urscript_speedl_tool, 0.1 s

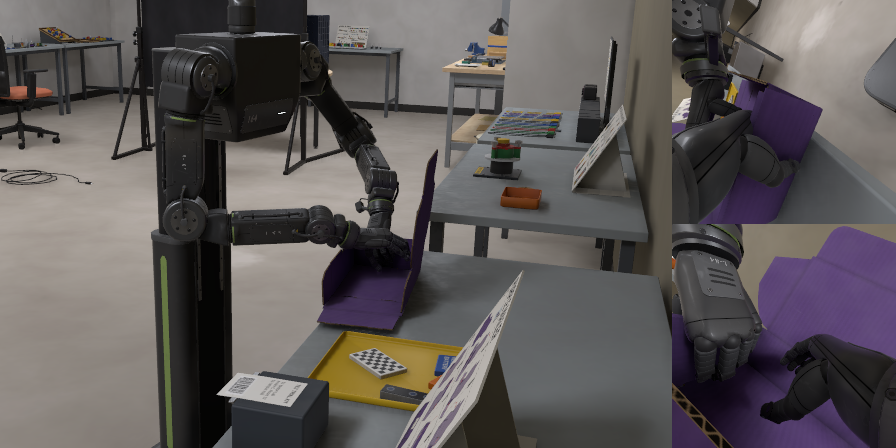R 141 589 1803, 48 85 23, 87 -50 3, 55, tips 13 6 105, 18 73 106, 3 73 105, -10 74 103, -23 76 91. L 126 620 1887, 34 93 -11, 47 -7 88, 2, tips 15 -27 104, 17 -43 105, 4 -40 102, -10 -37 100, -22 -40 91. Base. Camera 1458, 1 27 96, 100 -2 0

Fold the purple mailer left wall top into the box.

speedl(in_tool([0.000, 0.000, 0.000, 0.00, 0.00, 0.00]), a=5) # right
rq_move(81) # right
set_thumb([0.000, 0.000, 0.000]) # right
set_index([0.000, 0.000, 0.000]) # right
set_middle([0.000, 0.000, 0.000]) # right
set_ring([0.000, 0.000, 0.000]) # right
set_little([0.000, 0.000, 0.000]) # right
speedl(in_tool([0.000, 0.000, 0.000, 0.00, 0.00, 0.00]), a=5) # left
rq_move(255) # left
set_thumb([0.000, 0.000, 0.000]) # left
set_index([0.000, 0.000, 0.000]) # left
set_middle([0.000, 0.000, 0.000]) # left
set_ring([-0.001, 0.014, -0.010]) # left
set_little([0.000, 0.000, 0.000]) # left
set_base([0.000, 0.000, 0.00])
